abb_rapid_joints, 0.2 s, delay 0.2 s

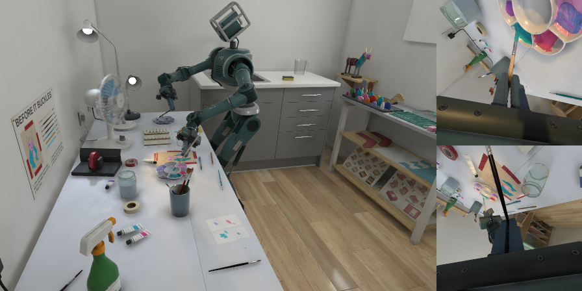R joints 71 -12 -74 57 -83 56 -88, 449 275 205, -14 76 -63, -63 -56 -53, 3. L joints 28 79 -55 89 12 -67 -31, 431 676 110, 33 81 -48, -82 -1 -58, 7. Torso joints 369. Base. Camera 573 1831 685, -23 -88 -42, -97 23 3
T_ROB_R: MoveAbsJ [71.3,-11.9,-73.6,57.0,-83.4,56.2,-88.0], vmax, fine, tool0;
T_ROB_R: g_MoveTo 3.3;
T_ROB_L: MoveAbsJ [28.2,79.3,-54.9,89.4,12.0,-67.1,-30.9], vmax, fine, tool0;
T_ROB_L: g_MoveTo 6.6;
Set_torso [369.4];
Set_base [0.0,0.0,0.0];

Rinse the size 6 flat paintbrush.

T_ROB_R: MoveAbsJ [71.3,-11.9,-73.6,57.0,-83.4,56.2,-87.9], vmax, fine, tool0;
T_ROB_R: g_MoveTo 0.0;
T_ROB_L: MoveAbsJ [31.1,75.1,-58.6,102.8,9.0,-84.1,-26.7], vmax, fine, tool0;
T_ROB_L: g_MoveTo 0.0;
Set_base [0.1,0.2,0.0];
